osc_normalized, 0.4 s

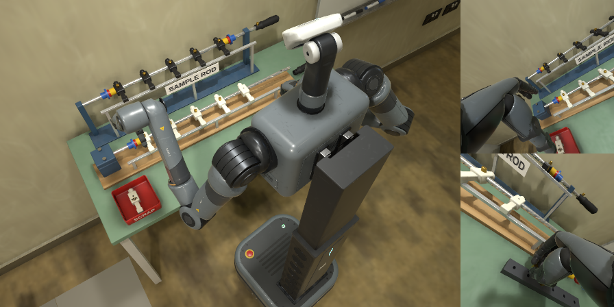R 403 -317 75, -1 0 -100, 98 -22 -1, 4, tips 18 36 123, 24 57 124, 6 55 124, -13 41 60. L 468 336 372, 0 0 -100, -100 0 0, 96, tips 17 13 122, 29 -106 123, 6 -107 125, -18 -107 121. Base. Camera -323 515 1390, 44 -30 -85, -63 -78 -4

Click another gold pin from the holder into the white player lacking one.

[0.362, 0.241, 0.244, 0.000, -0.005, 0.072, 1.00, 0.000, 0.000, 0.000, 0.000, 0.000, 0.000, 0.000, 0.000, 0.000, 0.000, 0.006, -0.015, 0.000, 0.000, 0.000, 0.000, 0.000, 0.000, -1.00, 0.000, 0.000, 0.000, 0.000, 0.000, 0.000, 0.000, 0.000, 0.000, 0.000, 0.000, 0.000, 0.000, 0.000, 0.000]
